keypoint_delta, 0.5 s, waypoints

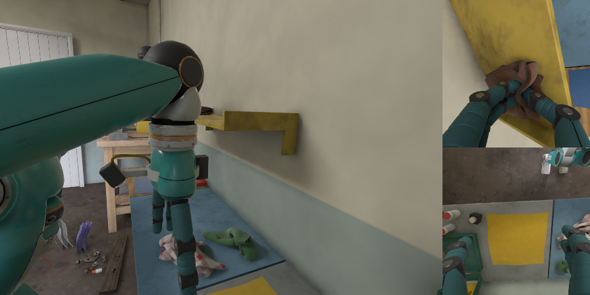R -58 198 267, 0 100 0, -42 0 91, 126, tips 0 -75 146, 12 74 147, -12 74 147. L -140 -2 916, 61 75 27, -78 62 6, 0, tips 0 15 145, 12 -2 148, -12 -3 147. Base. Camera 427, 1 18 98, 100 -4 0

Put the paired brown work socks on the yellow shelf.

R500500500 L499492500482515501518486498t500508500i500480499m500480500
